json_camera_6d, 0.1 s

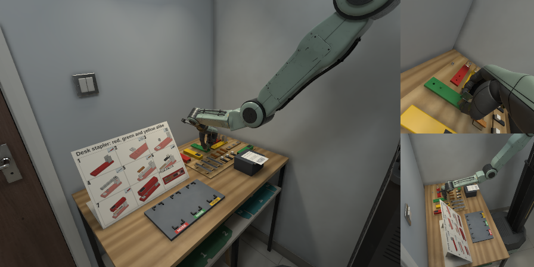R 38 70 1185, -3 88 47, 64 -34 68, 19, tips 20 37 148, 30 76 149, 8 75 149, -13 50 69. Base. Camera 1383, -2 -91 -41
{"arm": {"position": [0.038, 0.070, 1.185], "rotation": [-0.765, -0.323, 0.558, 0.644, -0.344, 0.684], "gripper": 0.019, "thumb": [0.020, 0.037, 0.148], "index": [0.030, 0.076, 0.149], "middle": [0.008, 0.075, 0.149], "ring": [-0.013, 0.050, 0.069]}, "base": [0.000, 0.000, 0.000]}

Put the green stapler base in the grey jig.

{"arm": {"position": [0.043, 0.061, 1.168], "rotation": [-0.797, -0.305, 0.521, 0.603, -0.356, 0.714], "gripper": 0.004, "thumb": [0.022, 0.065, 0.138], "index": [0.028, 0.063, 0.145], "middle": [0.007, 0.061, 0.144], "ring": [-0.013, 0.050, 0.068]}, "base": [0.000, 0.000, 0.000]}
